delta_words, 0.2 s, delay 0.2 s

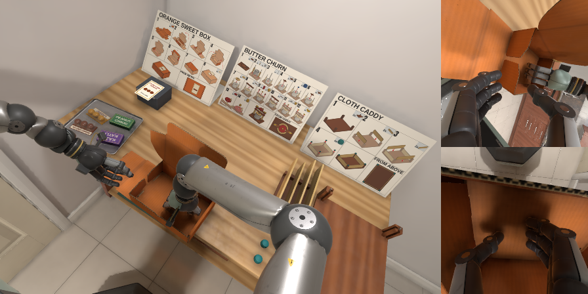R 19 807 318, 0 100 9, -94 -3 34, 37, tips 0 -28 144, 23 28 146, 0 27 146, -23 27 147. L -187 725 383, 74 66 -11, 65 -75 -13, 44, tips 0 32 145, 23 -31 147, 0 -30 147, -23 -30 146. Base. Camera 828, 15 79 59, 98 -19 0

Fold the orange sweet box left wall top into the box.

R right 1 down 9 near 2 tipaway 0 open 1t500499501i500500501m500500500r500500500 L left 48 down 34 away 19 tipnear 6 ccw 42 tipleft 9 open 2t500501500i500499500m500499499r500498500 B500500500
